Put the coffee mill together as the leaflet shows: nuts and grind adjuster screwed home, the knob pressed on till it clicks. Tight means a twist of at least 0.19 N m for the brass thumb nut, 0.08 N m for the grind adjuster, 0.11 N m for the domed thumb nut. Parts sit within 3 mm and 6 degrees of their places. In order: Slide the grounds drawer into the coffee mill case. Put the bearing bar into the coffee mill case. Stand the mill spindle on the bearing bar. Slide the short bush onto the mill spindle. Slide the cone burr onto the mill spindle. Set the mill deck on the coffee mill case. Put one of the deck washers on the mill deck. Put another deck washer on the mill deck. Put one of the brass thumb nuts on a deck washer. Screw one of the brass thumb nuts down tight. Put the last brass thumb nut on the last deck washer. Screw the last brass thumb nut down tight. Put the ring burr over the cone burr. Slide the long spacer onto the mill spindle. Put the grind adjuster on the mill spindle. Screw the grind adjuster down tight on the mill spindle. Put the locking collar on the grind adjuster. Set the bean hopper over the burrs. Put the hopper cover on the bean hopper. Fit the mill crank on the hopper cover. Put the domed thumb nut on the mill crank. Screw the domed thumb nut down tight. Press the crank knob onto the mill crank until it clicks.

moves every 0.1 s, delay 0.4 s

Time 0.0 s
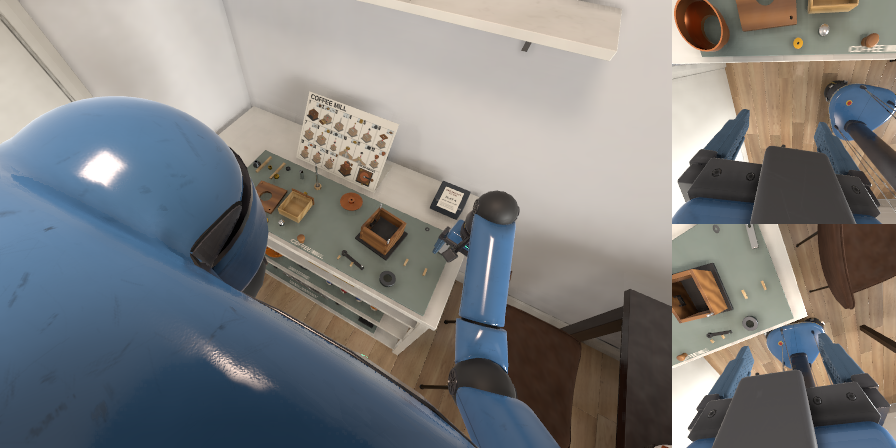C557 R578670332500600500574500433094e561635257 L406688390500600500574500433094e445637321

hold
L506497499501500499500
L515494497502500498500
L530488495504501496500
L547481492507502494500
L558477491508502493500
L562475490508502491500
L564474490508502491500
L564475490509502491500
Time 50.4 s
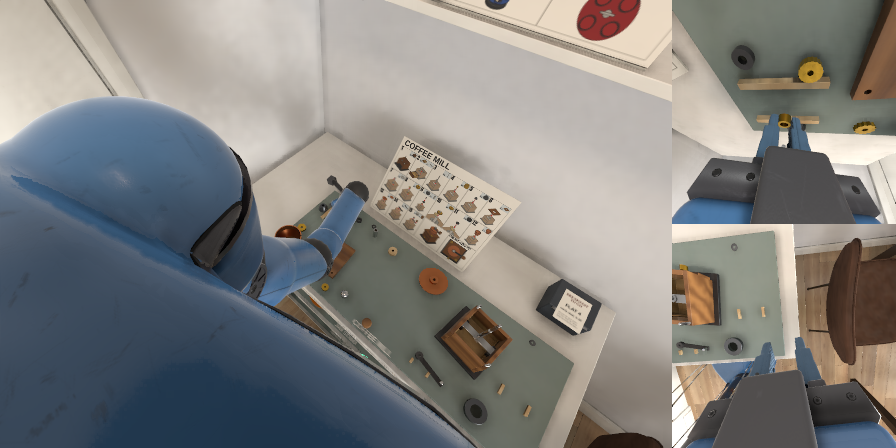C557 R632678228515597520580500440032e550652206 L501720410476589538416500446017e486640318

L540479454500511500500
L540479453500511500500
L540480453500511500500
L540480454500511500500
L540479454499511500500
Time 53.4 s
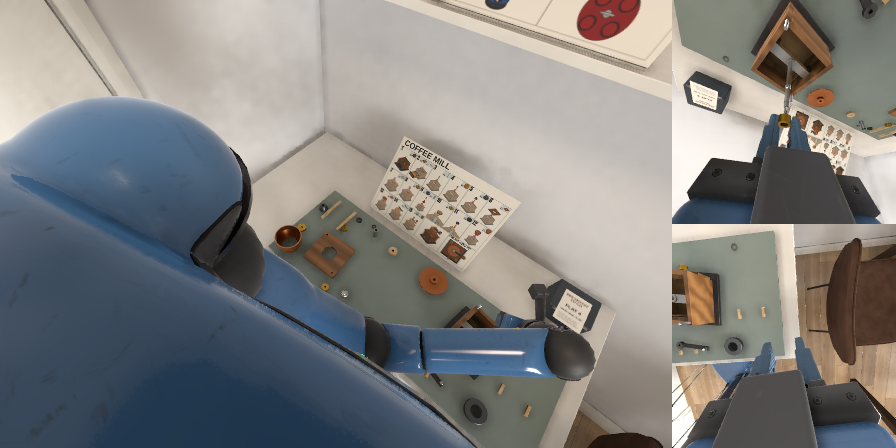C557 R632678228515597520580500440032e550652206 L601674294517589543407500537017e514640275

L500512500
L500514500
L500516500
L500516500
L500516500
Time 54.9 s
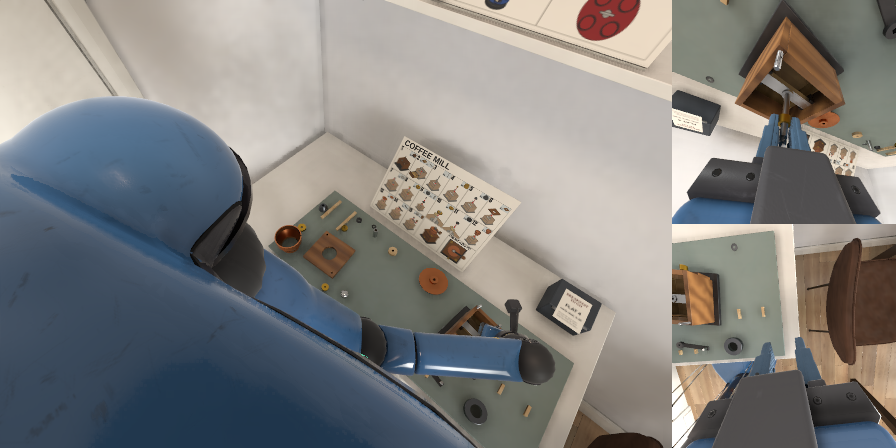C557 R632678228515597520580500440032e550652206 L601700295517589543407500537017e512641275

hold
L499500500500501500500
hold
hold
hold
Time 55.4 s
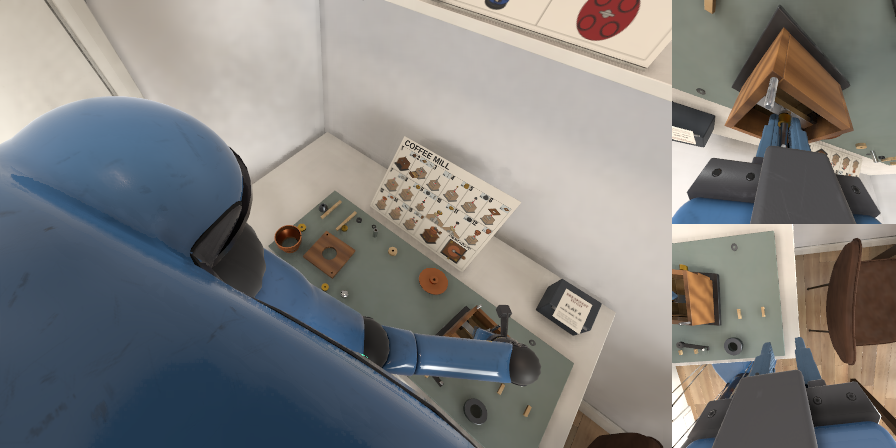C557 R632678228515597520580500440032e550652206 L601708295517589543407500537017e513640275

L500500500500500500512
hold
hold
hold
hold
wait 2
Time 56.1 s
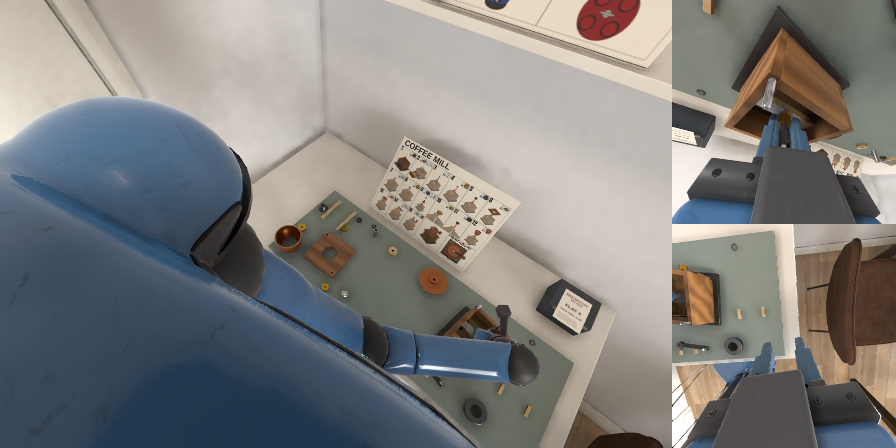C557 R632678228515597520580500440032e550652206 L601708295518589543407500538024e513640275

L500497499
L500492499
L500478500
L500463500
L500453500
L499449501500499500522
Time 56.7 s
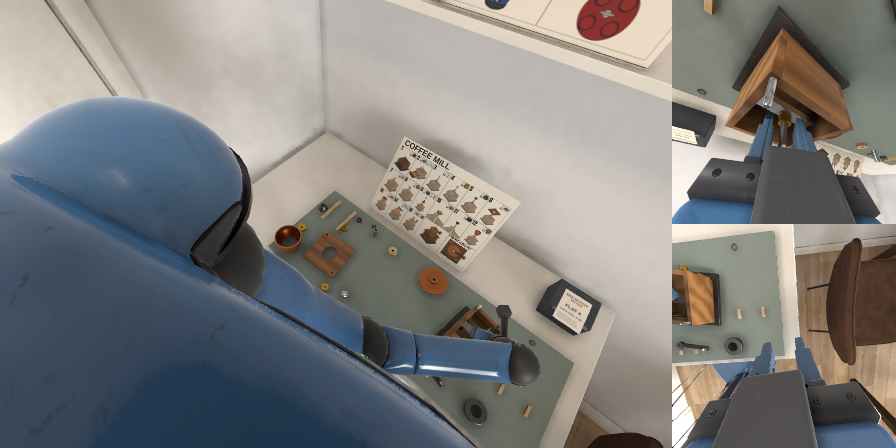C557 R632678228515597520580500440032e550652206 L601706294518589543407500538029e512641275

L497449503
L495454506500498501500
L487468515500496501500
L478482525500493500500
L469496535501490500500
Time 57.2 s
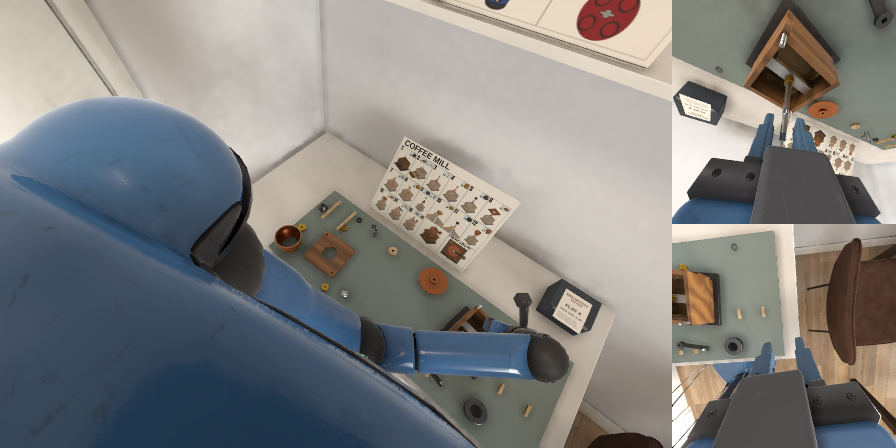C557 R632678228515597520580500440032e550652206 L601681295518589542407501537029e511641275

L462505542501488501500
L458510546500487501500
L456513547500486500500
L456514547500486500500
L456514548500486501500
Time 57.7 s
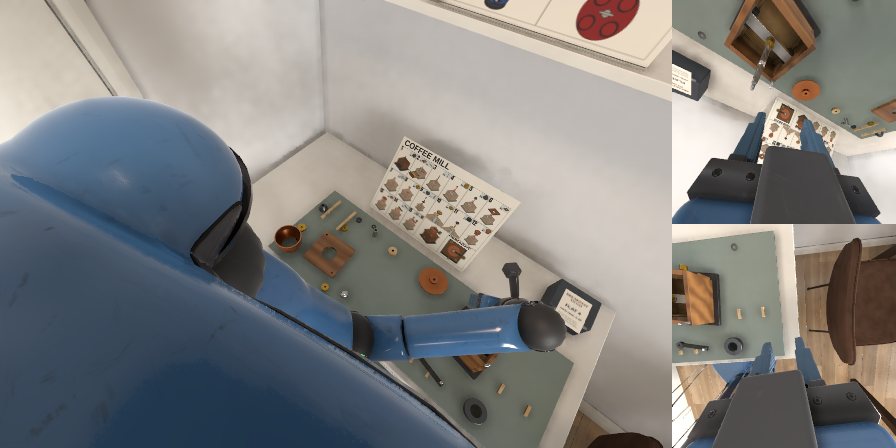C557 R632678228515597520580500440032e550652206 L587673310511589545403500523051e504644280

L457514548501486501500
L457514548501486500500
L456514547501486500500
L456514548501486500500
L456514548500486500500
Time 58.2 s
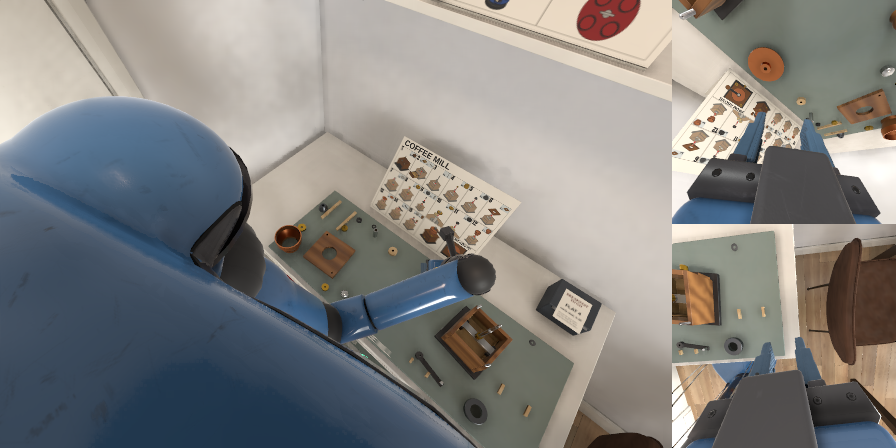C557 R632678228515597520580500440032e550652206 L565680334500589545400500499051e492648285

L456514547500486501500
L457514547501487501500
L457514548501487500500
L456514548500486500500
L457513547500486500500
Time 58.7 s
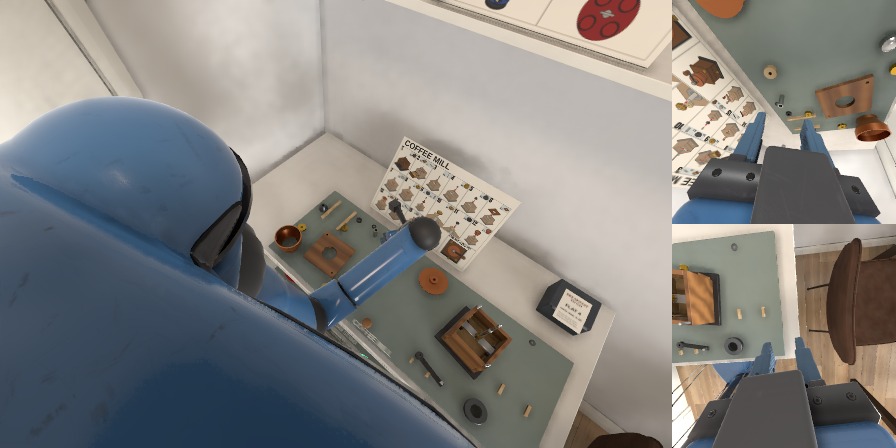C557 R632678228515597520580500440032e550652206 L538689363487589543405500470051e484650289

L457513547501486500500
L457513548501486501500
L457514548501486501500
L458513547501487500500
L460512544501488500500
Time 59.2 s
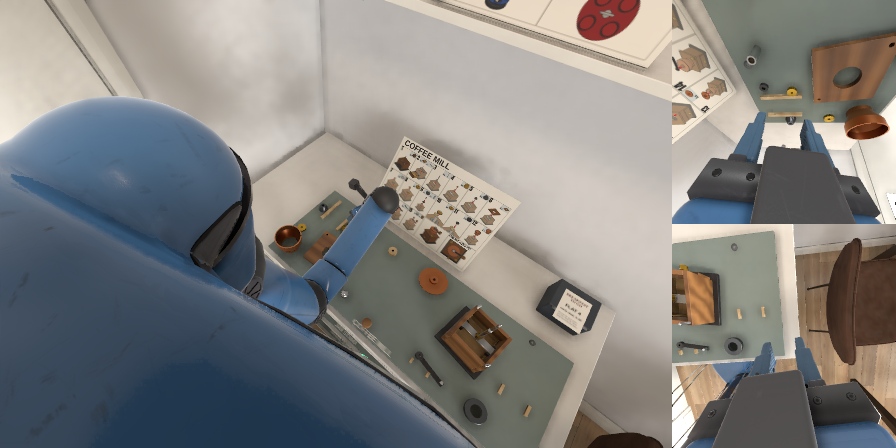C557 R632678228515597520580500440032e550652206 L513697389476589538416500446051e483648300

L464511540500489500500
L474507529500491500500
L485503518501495500500
L494501508501498500500
hold
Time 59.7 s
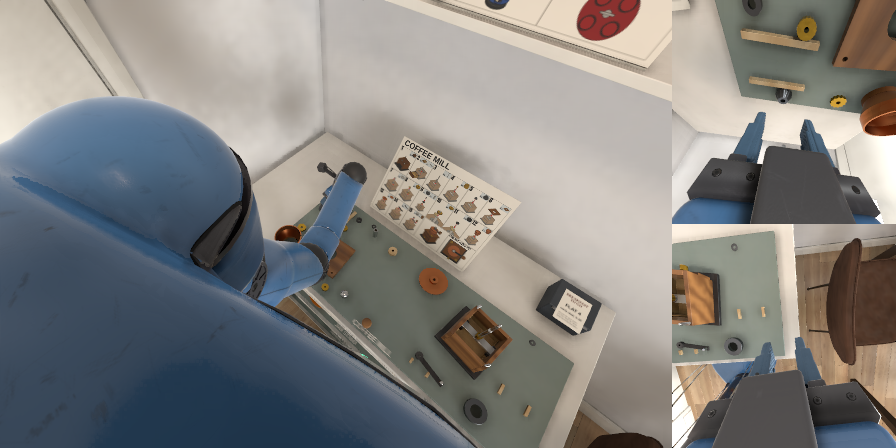C557 R632678228515597520580500440032e550652206 L490705414467589530432500427051e484640321

hold
hold
R500500500 L500501500
R500505500e499505500 L500505500e500505501
R500513500e499513500 L500513500e500513501
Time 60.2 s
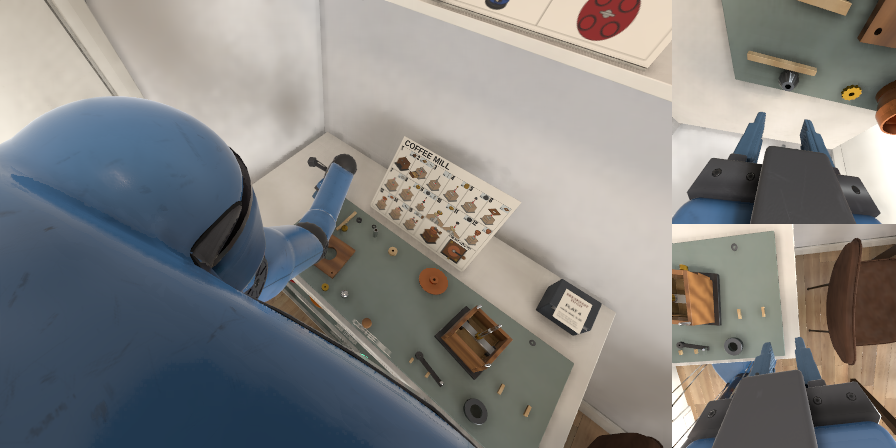C557 R632678228515597520580500440032e550652206 L486706418466589529436500423051e483637326

R500520500e499519500 L500519500e500518501
R500522500e498520500 L500522501e501519501
R500521500e499520500 L500521501e501519501
R500516500e501520500 L500515500e500520499
R500507500e501513500 L500507500e500514499
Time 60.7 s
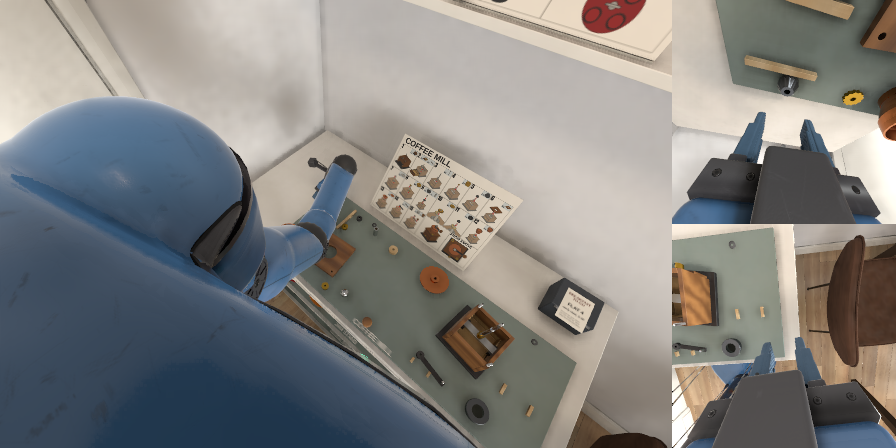C557 R632679228516597520580500440032e550650206 L486706418466589529436500423051e484635326

hold
hold
L500500499
hold
hold
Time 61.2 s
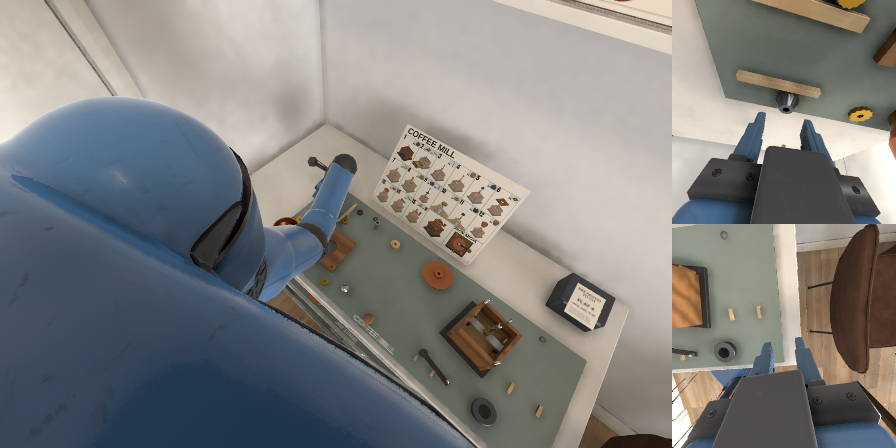C557 R632678228516597520580500440032e550652206 L486705419466589529436501423051e483636326

L500504500
L500509499
L500513499
L500517499
L501515500
L501511500
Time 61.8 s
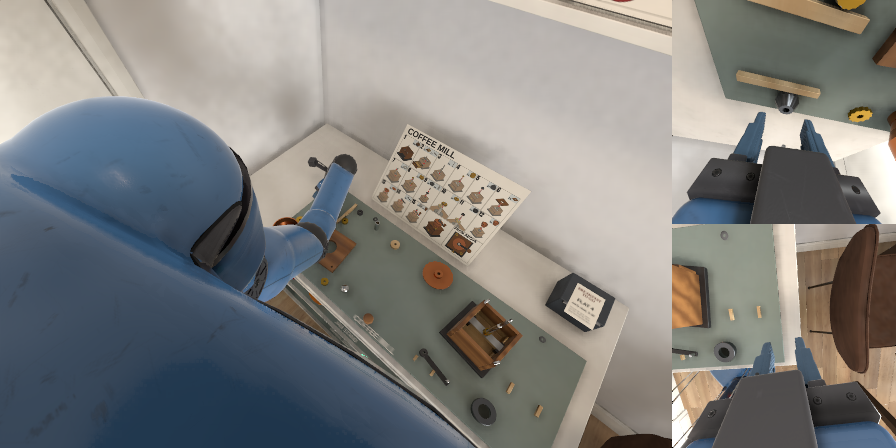C557 R632678228515597520580500440032e550652206 L486707418466589529436500423051e484636327

L500506500
hold
hold
L500500500500500500480
L500500500
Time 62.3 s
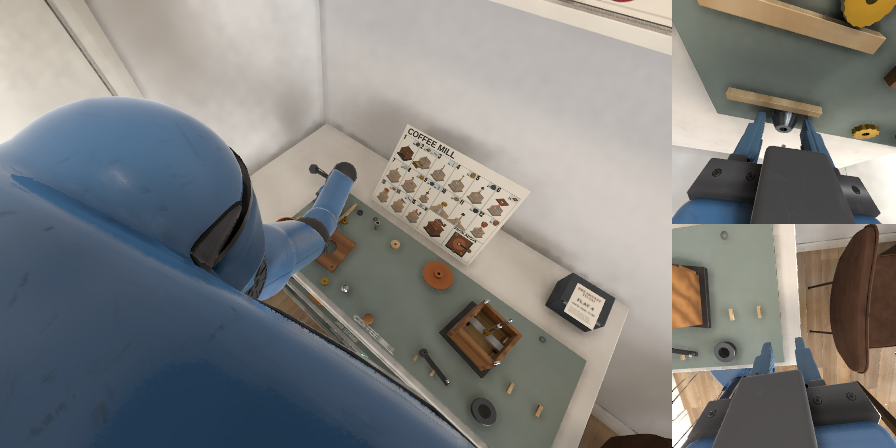C557 R632678228515597520580500440032e550652206 L486715418465589529436500423051e485634329

hold
hold
hold
hold
L500498500
L500496500
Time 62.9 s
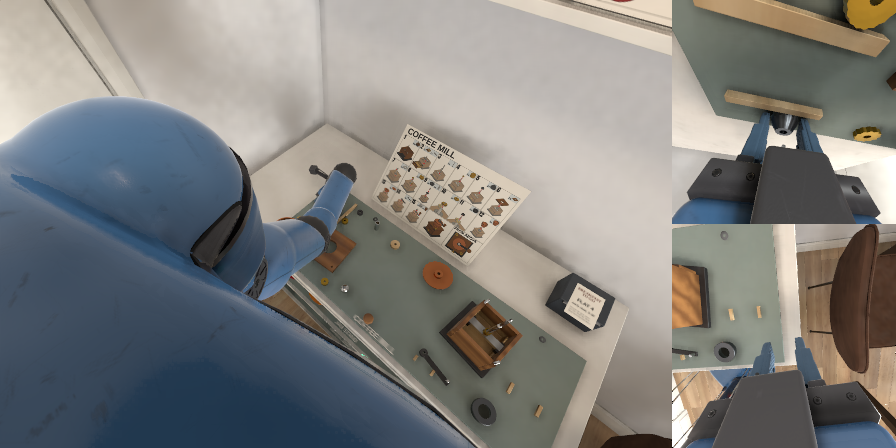C557 R632678228515597520580500440032e550652206 L486715418465589529436500423037e485634329

L500492500
L500487500
L500486499
L500489499
L500493500
hold
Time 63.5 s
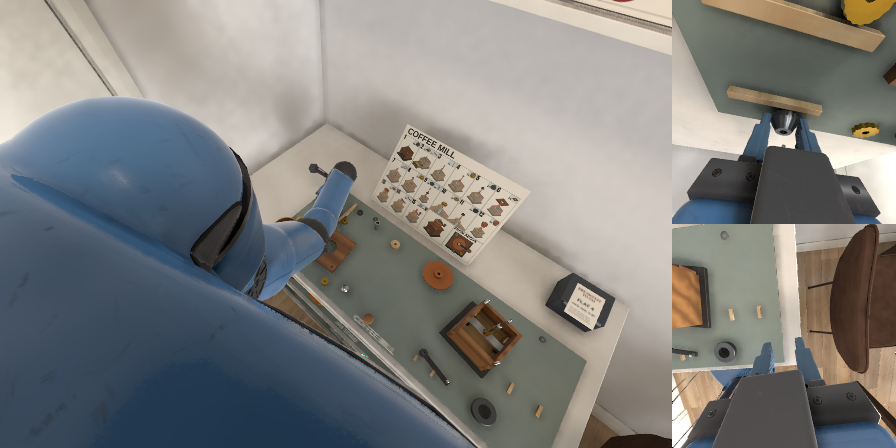C557 R632678228515597520580500440032e550652206 L486711418466589529436501423037e484635328

hold
L505497495500502501500
L511494487500504500500
R500500499 L521488475500507500500
L531482465500509500500
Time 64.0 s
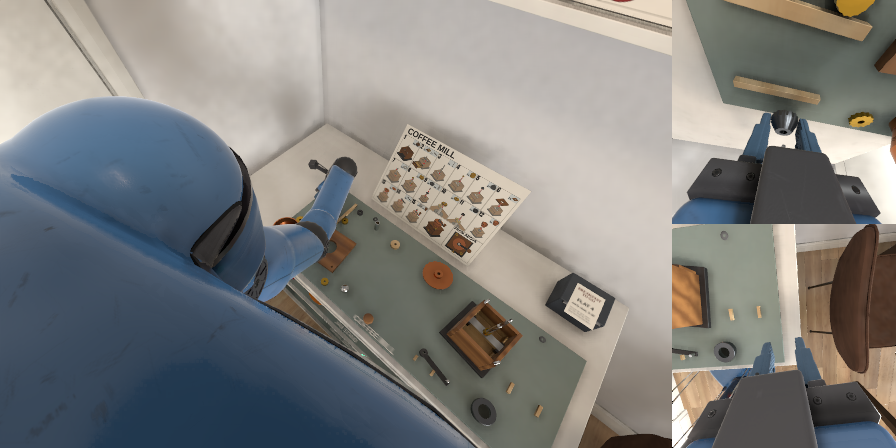C557 R632678228515597520580500440032e550652206 L486708418466589529436500423037e484636327

L538481459500511500500
L542481455500513500500
L542481454499513501500
L542481454499513500500
L543480454500513500500
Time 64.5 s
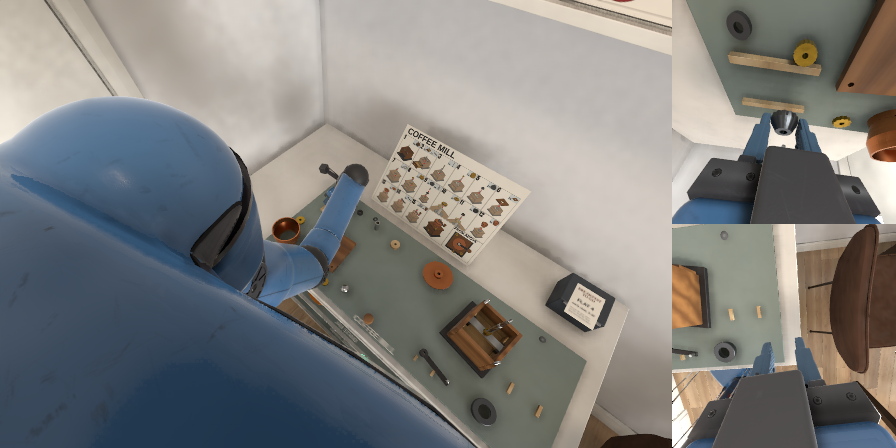C557 R632678228515597520580500440032e550652206 L500701403470589535425501434037e484644311

L543480454500513500500
L543481454499513500500
L543481454499513500500
L543480453499513500500
L543480454500513500500
